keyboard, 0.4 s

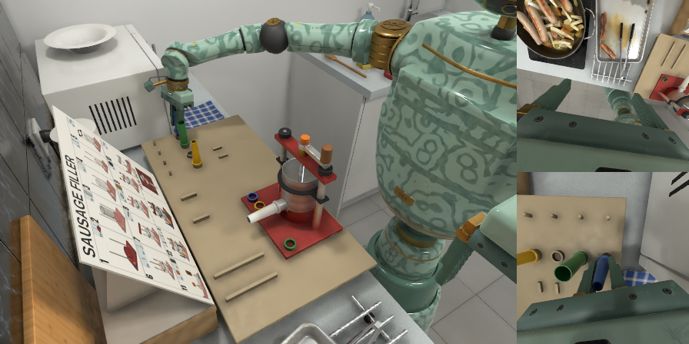R -268 611 911, -15 98 -14, -70 0 72, 21. L 226 318 138, 0 100 0, -48 0 87, 110. Base. Camera 730, -1 67 74, 100 1 0

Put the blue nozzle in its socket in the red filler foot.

R> d44 r20 w8 i1 q10 x20
